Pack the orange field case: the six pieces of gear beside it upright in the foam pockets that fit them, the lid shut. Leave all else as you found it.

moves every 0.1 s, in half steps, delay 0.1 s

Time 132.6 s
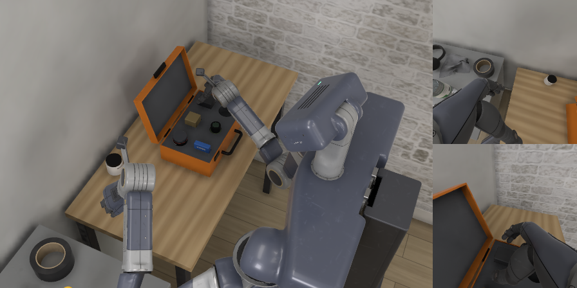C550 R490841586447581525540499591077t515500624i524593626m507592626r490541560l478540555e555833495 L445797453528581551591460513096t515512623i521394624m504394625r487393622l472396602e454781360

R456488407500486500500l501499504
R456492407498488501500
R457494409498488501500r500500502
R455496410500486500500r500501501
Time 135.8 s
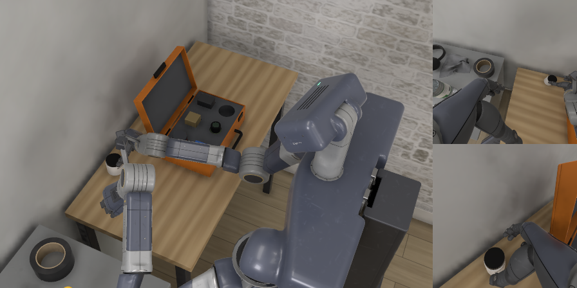C550 R422855533442582496492500600082t515498624i524595626m507595626r490540566l479539559e531823495 L445797453528581552591460513096t515512623i521394624m504394625r487393622l472396602e454781360

R482532498i500496500m500496500
R482532498t500504500i500496500m500496500
R487526498t500504500i500496500m500495500
R493516498t500504500i500496500m500495500
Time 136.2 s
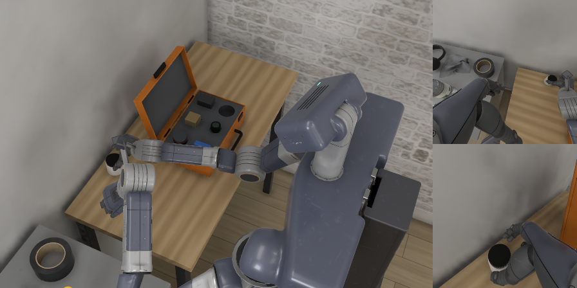C550 R418862532443582496492500600070t515504625i524589626m507589626r490540566l479539559e527820494 L444797453528581552591460513096t515512623i521394624m504394625r487393622l472396602e454781360

R497508499t500504500i500496500m500495500
Rt500504500i500496500m500495500
Rt500504500i500496500m500495500
Rt500504500i500495500m500494500
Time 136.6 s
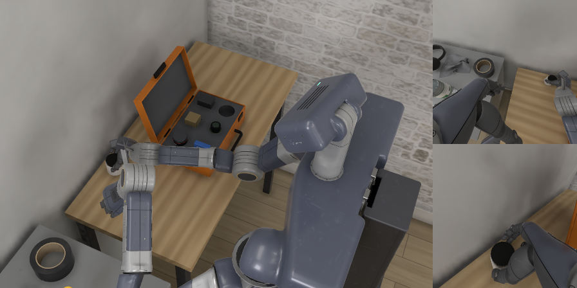C550 R417864532442582496492500600059t515509625i524584626m507583626r490540566l479539559e526819494 L445797453528581552591460513096t515512623i521394624m504394625r487393622l472396602e454781360

Rt500504500i500495500m500494499
Rt500504500i500495500m500500499
Rt500499500i500495500
Ri500495500
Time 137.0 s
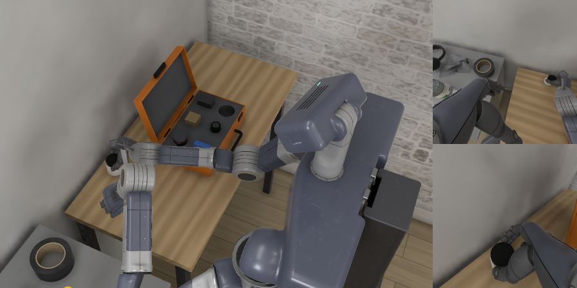C550 R417864532442582496492500600053t515512625i524578626m507581625r490540566l479539559e526819494 L445797453528581552591460513096t515512623i521394624m504394625r487393622l472396602e454781360

Rt500504500i500498500m500497500
Rt501513499i500496499m500494499r500500498l500501498
Rt501520497i499493498m499491498r500500497l500500497
Rt501520497i499491498r500500497l501500497
Rt501520497i499490499m500489498r500500497l501501498
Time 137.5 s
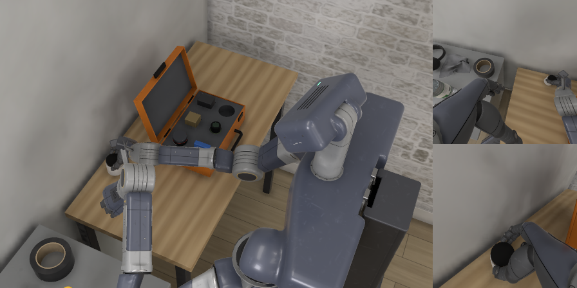C550 R417864532442582496492500600049t516514624i524577625m506579625r490540564l479539557e526819494 L445797453528581552591460513096t515512623i521394624m504394625r487393622l472396602e454781360

Rt500519497r500500497l501501498
Rr500500497l500500498
Rr500500497l500500498
R506494498
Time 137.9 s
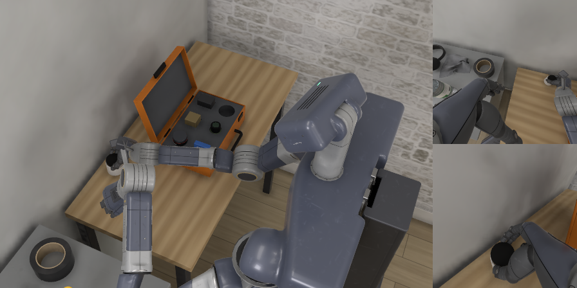C550 R417864532442582496492500600049t515514624i524576626m507579625r490540560l479540554e526819494 L445797453528581552591460513096t515512623i521394624m504394625r487393622l472396602e454781360

R517478494500502500500r500501497l500501498
R533458490500504500500
R554442485501508497500
R572434481501510496500t502519497r499501499l500501499e540526494
